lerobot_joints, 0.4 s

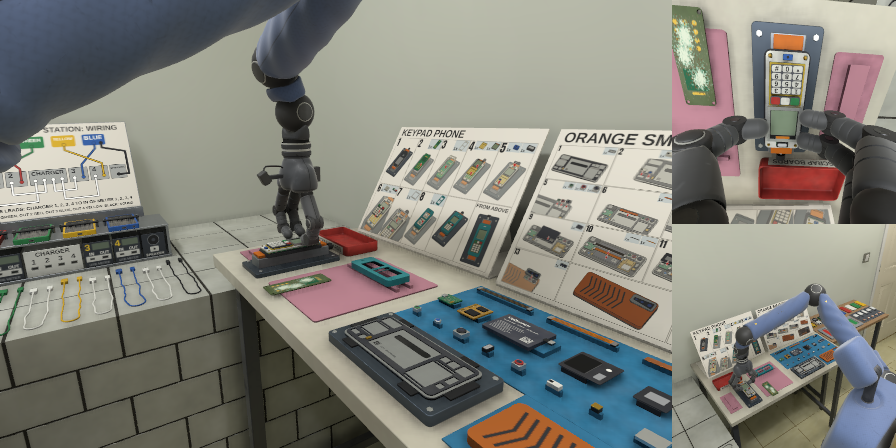R joints 119 17 -112 105 -69 23 98, 712 35 47, 0 3 -100, 18 98 3, 34, tips 0 -30 158, 15 27 160, -15 27 160. Torso joints 461. Base. Camera 209 -685 303, 62 74 -25, 76 -65 -3
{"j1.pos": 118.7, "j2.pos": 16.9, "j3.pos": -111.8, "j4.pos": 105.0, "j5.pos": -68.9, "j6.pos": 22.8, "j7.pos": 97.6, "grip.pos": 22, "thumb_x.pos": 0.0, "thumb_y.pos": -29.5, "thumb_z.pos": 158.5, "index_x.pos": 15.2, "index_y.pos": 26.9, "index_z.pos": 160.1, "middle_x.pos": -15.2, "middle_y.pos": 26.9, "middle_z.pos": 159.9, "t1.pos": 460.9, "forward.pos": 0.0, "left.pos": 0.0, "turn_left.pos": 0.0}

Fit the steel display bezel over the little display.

{"j1.pos": 118.7, "j2.pos": 16.9, "j3.pos": -111.8, "j4.pos": 104.9, "j5.pos": -69.0, "j6.pos": 22.8, "j7.pos": 97.5, "grip.pos": 22, "thumb_x.pos": 0.0, "thumb_y.pos": -30.5, "thumb_z.pos": 158.7, "index_x.pos": 15.2, "index_y.pos": 27.8, "index_z.pos": 160.2, "middle_x.pos": -15.2, "middle_y.pos": 27.8, "middle_z.pos": 160.0, "t1.pos": 460.5, "forward.pos": 0.0, "left.pos": 0.0, "turn_left.pos": 0.0}
